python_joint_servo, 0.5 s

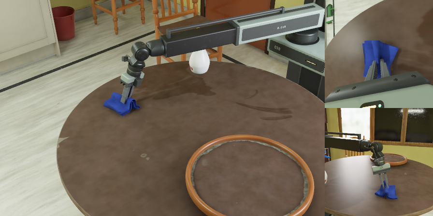R joints 18 314 -4 -71 -121, 915 -307 33, 29 -17 -94, -94 -25 -24, 12. Torso joints 534. Camera 1758 1065 1145, -49 -64 -59, -78 63 -3
arm.servo_j([0.322, 0.314, -0.074, -1.238, -2.116])
arm.gripper.move(0.012)
torso.move(0.534)

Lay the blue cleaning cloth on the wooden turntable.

arm.servo_j([0.298, 0.374, -0.079, -1.232, -2.095])
arm.gripper.move(0.006)
